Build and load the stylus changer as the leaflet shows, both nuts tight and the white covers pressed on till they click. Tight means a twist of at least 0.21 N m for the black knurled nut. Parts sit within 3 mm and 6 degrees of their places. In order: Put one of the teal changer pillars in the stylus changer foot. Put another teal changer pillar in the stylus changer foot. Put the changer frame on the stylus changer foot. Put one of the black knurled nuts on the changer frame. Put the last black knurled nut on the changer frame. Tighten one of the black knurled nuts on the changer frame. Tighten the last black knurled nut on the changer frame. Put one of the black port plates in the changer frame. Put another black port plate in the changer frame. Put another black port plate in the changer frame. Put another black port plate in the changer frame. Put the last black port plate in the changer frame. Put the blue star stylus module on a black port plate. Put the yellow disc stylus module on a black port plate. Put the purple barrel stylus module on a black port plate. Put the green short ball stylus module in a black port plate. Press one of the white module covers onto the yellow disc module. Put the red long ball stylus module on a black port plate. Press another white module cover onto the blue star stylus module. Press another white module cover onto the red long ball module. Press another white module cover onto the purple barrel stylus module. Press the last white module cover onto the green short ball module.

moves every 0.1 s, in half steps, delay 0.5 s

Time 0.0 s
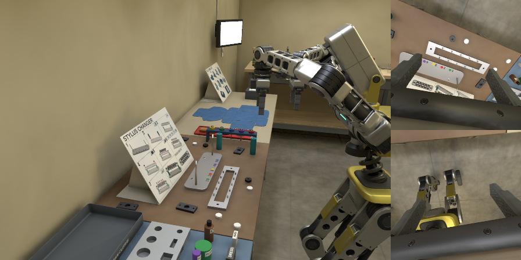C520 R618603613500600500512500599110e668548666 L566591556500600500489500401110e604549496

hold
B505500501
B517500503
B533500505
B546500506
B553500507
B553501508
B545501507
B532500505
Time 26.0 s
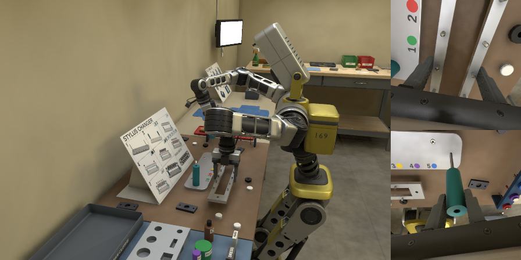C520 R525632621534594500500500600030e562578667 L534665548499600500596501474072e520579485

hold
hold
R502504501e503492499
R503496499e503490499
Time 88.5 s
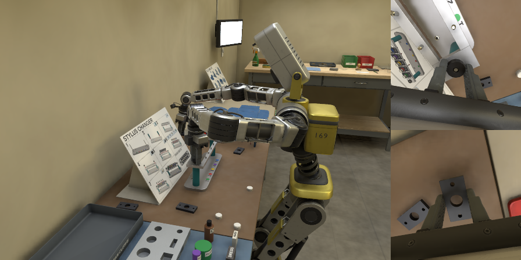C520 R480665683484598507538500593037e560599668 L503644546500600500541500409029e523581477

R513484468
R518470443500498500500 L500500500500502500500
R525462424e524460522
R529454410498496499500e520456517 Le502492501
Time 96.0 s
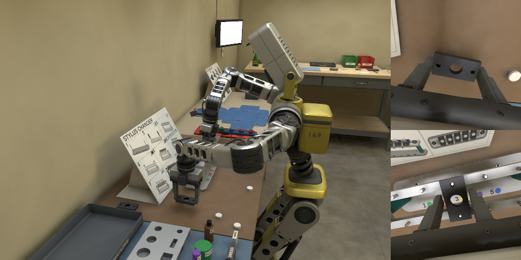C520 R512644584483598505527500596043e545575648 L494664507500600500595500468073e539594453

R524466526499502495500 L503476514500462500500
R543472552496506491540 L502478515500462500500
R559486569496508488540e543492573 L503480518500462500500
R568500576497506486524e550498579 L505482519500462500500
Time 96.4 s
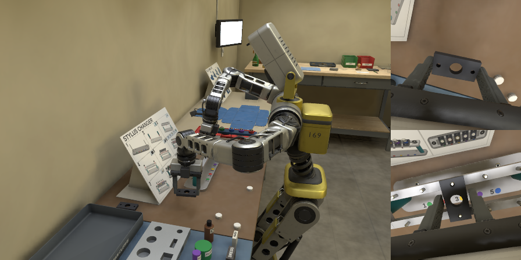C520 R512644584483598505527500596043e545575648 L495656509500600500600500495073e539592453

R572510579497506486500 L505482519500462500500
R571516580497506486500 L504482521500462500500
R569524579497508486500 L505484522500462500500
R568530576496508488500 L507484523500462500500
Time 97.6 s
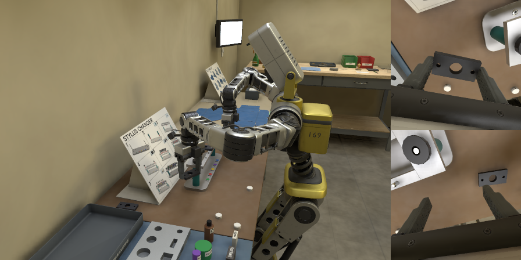C520 R548648624506600497539500592088e582584689 L497644522500600500568500574073e532586459

R505518508 L504488524500460500500e488486516
R499506502 L504488524500460500500
L506488525500462500500
L505490526502462501500
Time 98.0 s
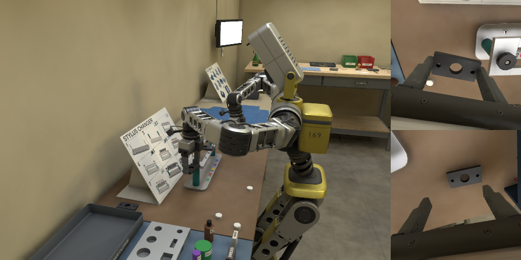C520 R560658637514599493543500590088e600591695 L499640527500600500544500590073e530583462

L505492526502462501500
L508492526500462500500
L508492526500462500500
L505494526501462498500
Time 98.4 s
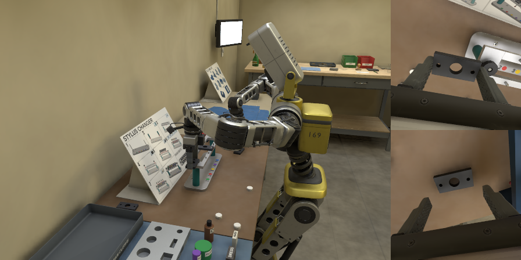C520 R561662639515599492543500590088e600592695 L500638532500600500516500599073e527580466

L505494526501460498500
L507496527500460500500e490482524
L507496527500462500500e492478525
L507496527500462500500e490484524
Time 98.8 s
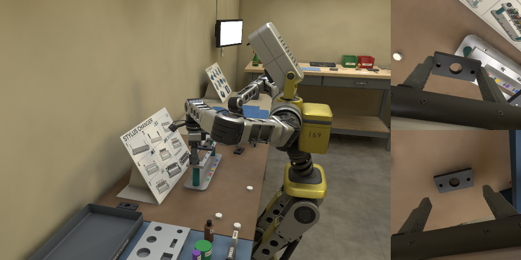C520 R561662639515599492543500590088e600592695 L501636538500600500488500599073e524578470

L505496526500462500500
L507498527500462500500
L506498529500462500500
L506498529500462500500
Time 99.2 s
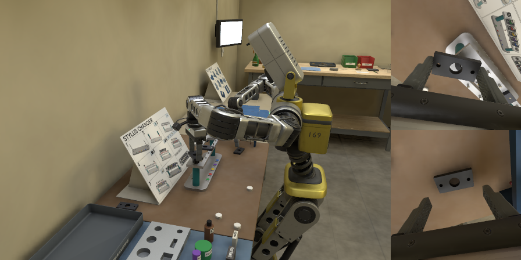C520 R561662639516599493543500590088e600592695 L503635543500600500459500591073e522574475

L507498527500460500500
L507498527502460501500
L507500527502462501500
L506502525500462500500
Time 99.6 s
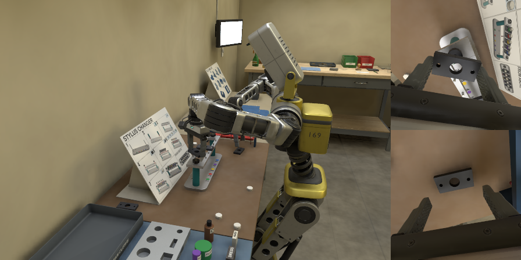C520 R561662639515599493543500590088e600592695 L504634549500600500435500576073e520572480

L504508521500462500500
L504514516500466500500
L502520508501476498500e497496512
L501522503501486498500e499500506
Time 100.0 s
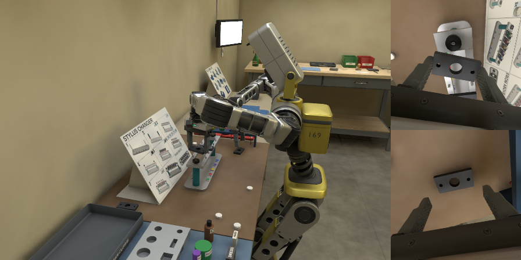C520 R561662639515599492543500590088e600592695 L505634555500600500416500554073e518570485

L500514500
hold
hold
R500520500 L500508500
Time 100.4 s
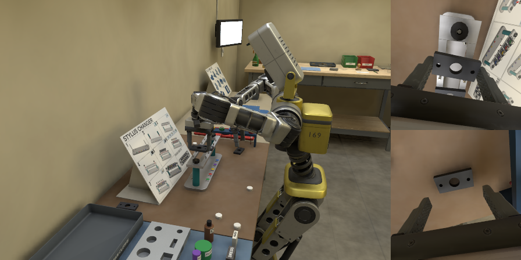C520 R561662639515599492543500590088e600592695 L506636560500600500405500530073e517569489

R500540500 L501518498499500502500
R500548500 L500526500
R500546500 L500530500
R500532500 L500520500
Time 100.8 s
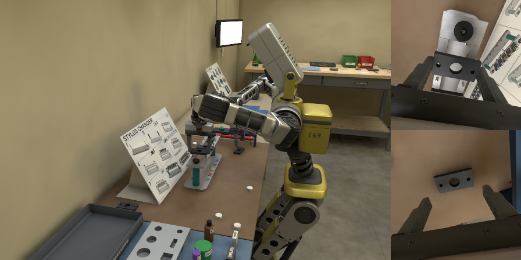C520 R561662639515599492543500590088e600592695 L506639560500600500404500527073e517569490

R500514500
R500504500 L500502500
hold
hold
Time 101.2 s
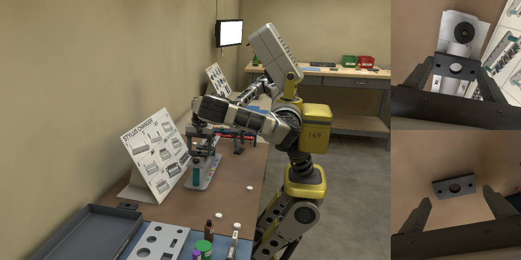C520 R561669639516598492543500590088e598595695 L506643560500600500404500527073e515571490

R500500500500500500460
R500500500500500500460
R500500500500500500460
R500500500500500500490
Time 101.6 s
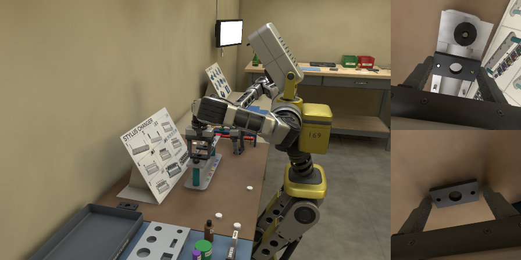C520 R561673639515599492543500590088e598596695 L506644560500600500404500527073e515571490

R500498500500500500490
R500484500500500500490
R500470500
R500462500
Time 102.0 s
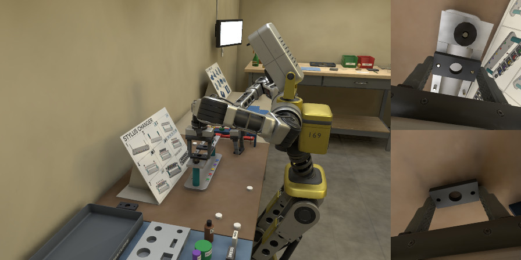C520 R561673639515599492543500590073e598596695 L506644560500600500404500527073e515572490

R500464500
R500478500
hold
hold
hold
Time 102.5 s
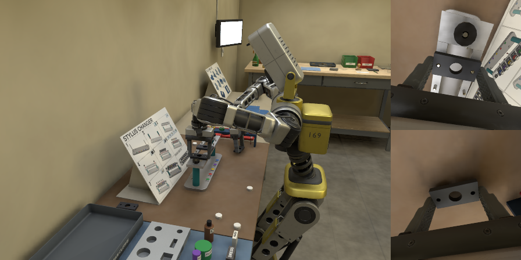C520 R561669639515599492543500590073e599595695 L506644560500600500404500527073e515572490

R498488499500494500500 L500502500500500500513
R497474498500488500500
R494458494500478500500e484476492
R488446488501470498500
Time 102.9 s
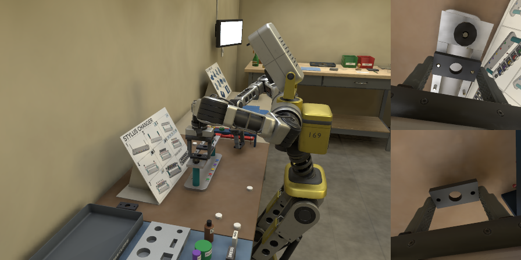C520 R561665639515599492543500590073e600594695 L506644560500600500404500527073e515572490

R483446485501464498500
R479456480500462500500 L500496500
R475466476498462499500 L498482499
R470468472500462500500 L497466493
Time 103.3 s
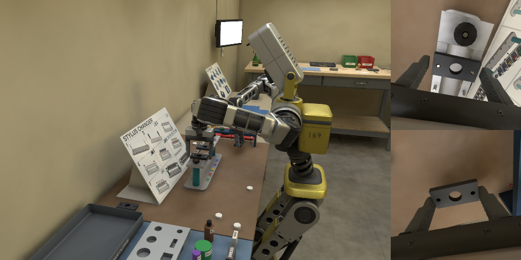C520 R560660638516599494535500594073e599592695 L506645560500600500404500527086e515572490

R468470469500464500500 L485454467503498499500
R466472468500464500500 L472452438505498499500
R464472467500462500500 L461468418508498498500
R464474467500462500500 L454490406508498498500e540524419
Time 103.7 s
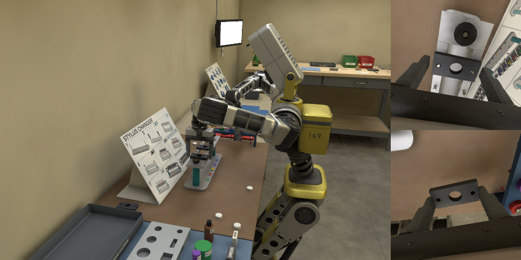C520 R556650634518598499508500600073e590586692 L506643560500600500404500527086e516571490

R464476467500464500500 L451502403507498497500
R464478467500464500500 L450502402505498499524
R465480465500462500500 L450504402505498499500
R463482464499462502500 L449504403505498499500
